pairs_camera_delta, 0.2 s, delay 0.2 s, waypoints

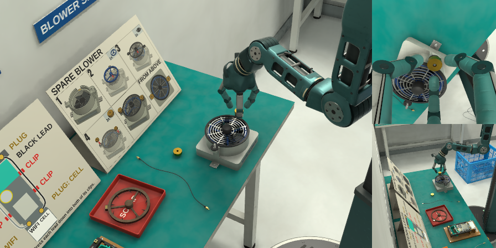R 158 -50 1422, 6 71 70, 84 34 -42, 39, tips 0 -28 153, 24 14 152, -24 14 152. Camera 1076, -7 -71 -70

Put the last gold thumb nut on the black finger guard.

position x=-29 y=-9 z=-25 rotation rx=-0.7 ry=-8.9 rz=-8.7 grip=-1 thumb thumb_x=+0 thumb_y=+1 thumb_z=+0 index index_x=+0 index_y=+0 index_z=+0 middle middle_x=+0 middle_y=+0 middle_z=+0
